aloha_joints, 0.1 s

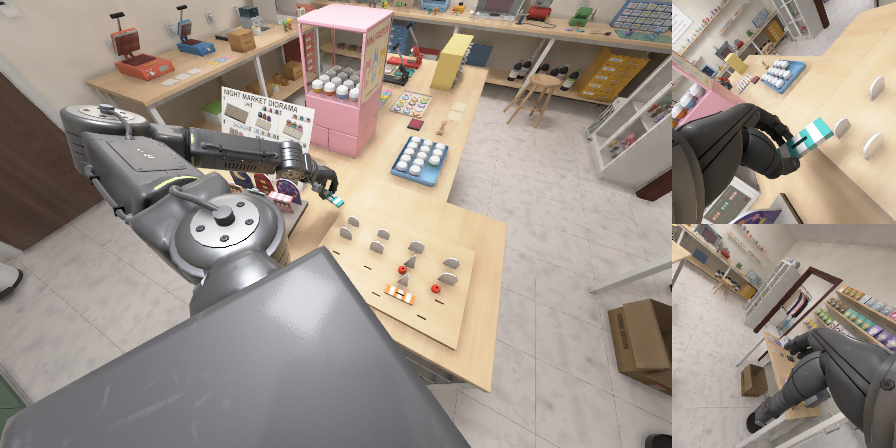R joints 11 103 15 123 78 -57 44, 480 -349 1312, 38 0 -92, 92 0 38, 81, tips 13 -10 103, 18 89 104, 3 90 105, -11 90 102, -24 88 86. L joints 85 114 -113 122 48 -32 47, 337 487 970, 4 -3 -100, -96 -26 -3, 21, tips 13 -21 104, 20 -54 106, 5 -55 105, -9 -35 48, -18 -35 43. Torso joints 812. Base. Head 57 54. Camera 91 62 1473, 32 50 -80, 84 -55 0
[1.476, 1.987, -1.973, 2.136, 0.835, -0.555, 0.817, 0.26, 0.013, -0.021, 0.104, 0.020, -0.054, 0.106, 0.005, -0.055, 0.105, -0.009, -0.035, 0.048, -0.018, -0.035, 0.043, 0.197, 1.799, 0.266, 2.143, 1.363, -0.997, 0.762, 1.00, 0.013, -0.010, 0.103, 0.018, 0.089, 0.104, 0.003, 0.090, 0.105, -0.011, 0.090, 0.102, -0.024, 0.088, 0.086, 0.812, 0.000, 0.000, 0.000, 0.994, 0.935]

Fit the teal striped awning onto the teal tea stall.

[1.238, 2.138, -1.831, 2.015, 1.276, -0.336, 0.370, 0.08, 0.014, -0.036, 0.100, 0.019, -0.046, 0.103, 0.005, -0.048, 0.102, -0.009, -0.035, 0.047, -0.018, -0.035, 0.043, 0.197, 1.800, 0.266, 2.143, 1.362, -0.997, 0.762, 1.00, 0.013, -0.010, 0.103, 0.018, 0.089, 0.104, 0.003, 0.090, 0.105, -0.011, 0.090, 0.102, -0.024, 0.088, 0.086, 0.812, 0.000, 0.000, 0.000, 0.991, 0.935]
